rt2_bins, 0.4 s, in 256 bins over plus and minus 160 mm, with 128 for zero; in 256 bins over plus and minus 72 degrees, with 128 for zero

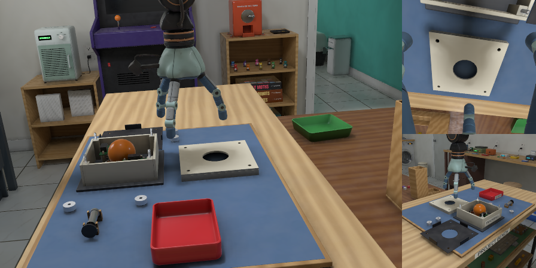R 591 36 114, 0 -2 -100, 36 93 -2, 142, tips 0 -81 146, 70 41 146, -70 41 146. Base. Camera 583 -799 388, 4 94 -35, 100 -7 -6

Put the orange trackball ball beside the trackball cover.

0 74 127 128 128 127 105 49 128 135 128 117 122 128 139 122 128 128 128 128
